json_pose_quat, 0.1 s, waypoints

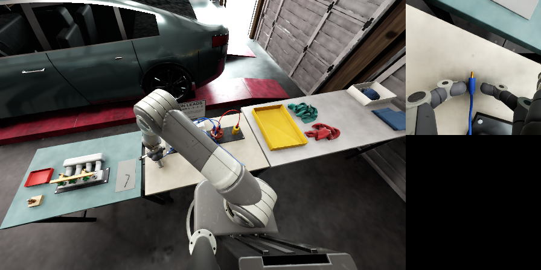R 382 465 744, -2 16 -99, 86 50 6, 25, tips 0 -25 157, 30 124 157, 0 23 160, -30 125 157. Base. Camera 9 155 1653, 54 -2 -84, -3 -100 0
{"arm": {"position": [0.382, 0.465, 0.744], "rotation": [0.048, -0.496, -0.865, -0.063], "gripper": 0.025, "thumb": [0.000, -0.025, 0.157], "index": [0.030, 0.124, 0.157], "middle": [0.000, 0.023, 0.160], "ring": [-0.030, 0.125, 0.157]}, "base": [0.000, 0.000, 0.000]}

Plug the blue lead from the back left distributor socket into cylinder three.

{"arm": {"position": [0.383, 0.464, 0.735], "rotation": [0.051, -0.493, -0.866, -0.064], "thumb": [0.000, -0.026, 0.157], "middle": [0.000, 0.024, 0.160]}, "base": [0.000, 0.000, 0.001]}
